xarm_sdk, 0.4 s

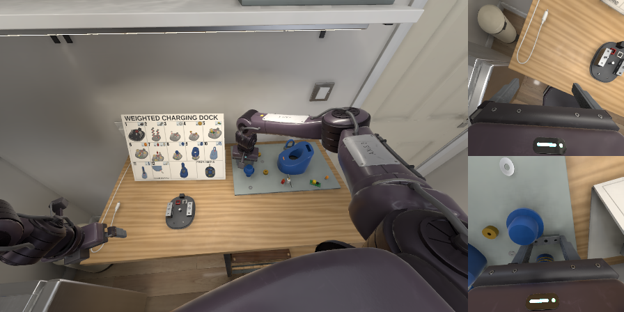R 589 -289 28, 17 -10 -98, 53 85 0, 56. L 413 269 135, 24 0 -97, 0 -100 0, 110. Base. Camera 129 -31 674, 61 -27 -75, -40 -92 0
right.set_servo_cartesian([589.4, -288.8, 28.2, 180.0, 11.3, 148.2])
right.set_gripper_position(430)
left.set_servo_cartesian([412.5, 268.9, 135.2, 179.9, -14.1, 0.0])
left.set_gripper_position(850)
base.move(0.0, 0.0, 0.0)

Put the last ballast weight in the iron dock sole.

right.set_servo_cartesian([581.9, -276.5, 75.6, 179.9, 11.3, 156.2])
right.set_gripper_position(354)
left.set_servo_cartesian([412.3, 269.0, 135.2, 179.9, -14.1, 0.0])
base.move(0.0, -0.1, 0.0)
